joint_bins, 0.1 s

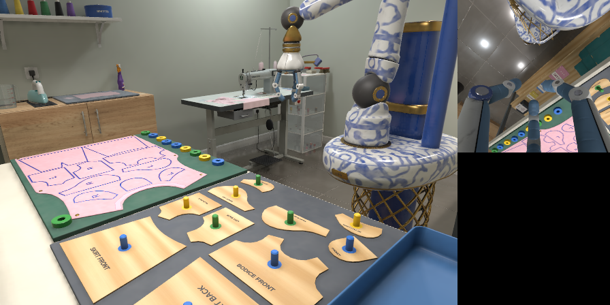R joints 24 -16 -20 130 -6 65 -65, 230 -195 218, -1 0 -100, 91 41 -1, 37, tips 0 -31 147, 21 12 147, -21 12 147. Torso joints 477. Base. Camera 991 629 386, -49 -81 -32, -85 53 -3

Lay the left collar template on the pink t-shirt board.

129 131 133 132 131 122 147 51 128 122 127 127 127 126 129 127 126 128 128 128 128
